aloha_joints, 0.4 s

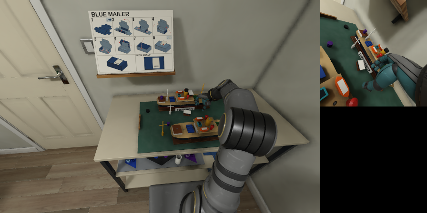R joints 18 17 -7 96 38 46 -66, 521 -126 152, -2 -1 -100, 94 33 -2, 46, tips 13 10 105, 18 68 106, 3 69 105. Torso joints 469. Base. Head -5 44. Camera 22 152 646, 72 -6 -69, -8 -100 0
[0.323, 0.290, -0.130, 1.680, 0.655, 0.808, -1.157, 0.58, 0.013, 0.010, 0.105, 0.018, 0.068, 0.106, 0.003, 0.069, 0.105, 0.469, 0.000, 0.000, 0.000, -0.082, 0.760]

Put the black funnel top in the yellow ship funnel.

[0.136, 0.423, -0.005, 1.536, 0.599, 0.783, -1.088, 0.58, 0.013, 0.009, 0.105, 0.018, 0.069, 0.106, 0.003, 0.069, 0.105, 0.469, 0.000, 0.000, 0.000, -0.083, 0.760]
